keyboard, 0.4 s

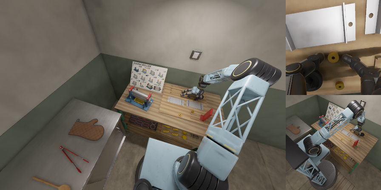R 586 881 653, -1 100 -1, -87 0 48, 44, tips 0 -35 176, 30 125 157, 0 32 178, -30 124 157. Base. Head 17 52. Camera 1775, 1 79 62, 100 -1 0

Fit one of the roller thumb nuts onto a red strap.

> x17 thumb 0 7 0 middle 0 -7 0
